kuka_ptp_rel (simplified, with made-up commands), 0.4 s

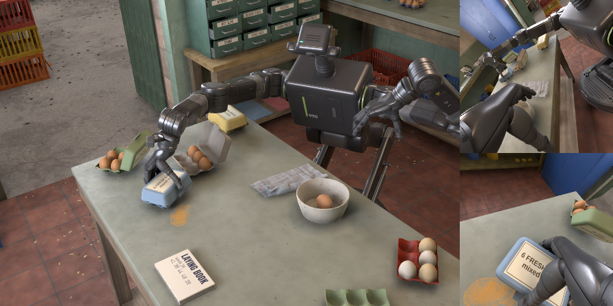R joints 123 15 -91 28 -105 93 -80, 783 -264 39, 17 37 -91, 12 -93 -35, 96, tips 15 -18 120, 21 106 124, 4 102 125, -12 100 122, -28 101 104. L joints 125 62 -57 92 130 -106 -33, 449 290 193, 0 0 -100, -9 100 0, 96, tips 15 12 123, 21 -106 124, 4 -106 125, -13 -107 121, -28 -102 103. Torso joints 75. Camera 1728 624 944, -71 -47 -53, -51 85 -8

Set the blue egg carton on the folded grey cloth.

R: PTP_REL {A1 0.07, A2 -0.08, A3 0.02, A4 -0.27, A5 0.01, A6 0.04, A7 -0.20}
R: GRIP(87.8)
R: SET_thumb({thumb_x -0.1, thumb_y 22.2, thumb_z 2.9})
R: SET_index({index_x -1.0, index_y -12.0, index_z 3.0})
R: SET_middle({middle_x -0.1, middle_y -8.1, middle_z 1.1})
R: SET_ring({ring_x -0.1, ring_y -3.8, ring_z 0.8})
L: PTP_REL {A1 0.02, A2 -0.14, A3 -0.04, A4 -0.10, A5 -0.06, A6 0.00, A7 0.02}
